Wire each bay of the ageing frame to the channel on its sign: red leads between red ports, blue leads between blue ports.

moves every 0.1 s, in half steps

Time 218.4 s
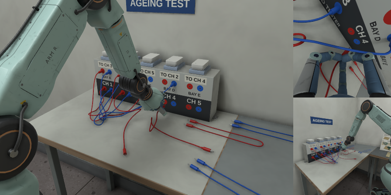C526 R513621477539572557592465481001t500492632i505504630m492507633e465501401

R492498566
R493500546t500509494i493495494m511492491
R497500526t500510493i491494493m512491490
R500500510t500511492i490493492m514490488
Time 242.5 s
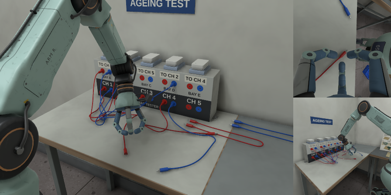C526 R485622428513582445418477448026t500479633i518511633m481510633e457505409

R484538492483486512500
R491518495493494505500
R498504499
hold
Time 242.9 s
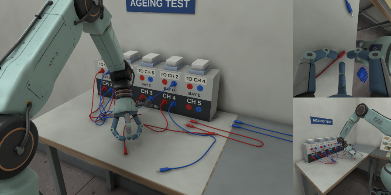C526 R483626427512578439423469444026t500479633i518511633m481510633e457510413

hold
hold
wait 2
R493512496500502500500t500501499i498499499m502499499
R485526490500506500500t500505497i493496496m507496496
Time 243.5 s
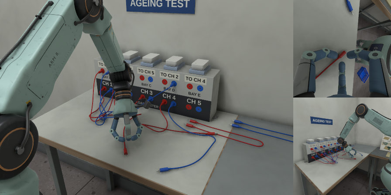C526 R482628426512579439422469445025t500479632i518510632m482510632e457510413

R482532488500506500500t500502499i497498498m503498498
R486532489500506500500t500506497i493496495m508496495
R491530492t500500501i500500501m501500501
R497528497t500504499i495497498m506497498
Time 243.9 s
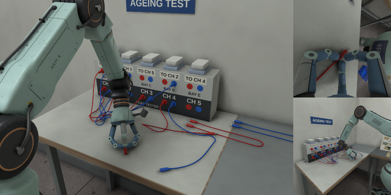C526 R479635424510578439420469448013t500484630i512507629m488507630e458513415

R500518500t500498503i504502504m496503504
R498512499t500496503m495502503
Rt500494504m493503504
R498512499t500502503i497498501m500499503
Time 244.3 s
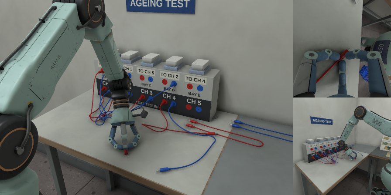C526 R480635424510579440420471448015t500485630i515509632m489508630e458514416

R498512499
Rt500504502m501497502
Rt500504501i496498500m503496500
Rt500504500i496498500m503495500
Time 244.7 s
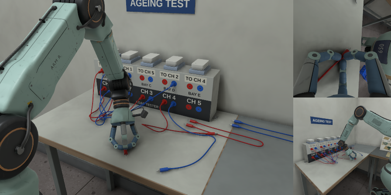C526 R480635425510579440420471448008t500489632i511506633m491508633e458514416

Rt500504500i499500500m503495500
Rt500500501m499498500
Rt500503498i494497496m504495496
hold
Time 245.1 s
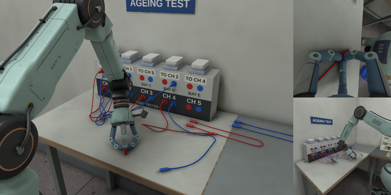C526 R479635425510579440420470448005t500491632i510506631m492507633e458514416

Ri495497497
Rt500503498i497498500
Rt500504497m505494495
Ri497498499m505494495
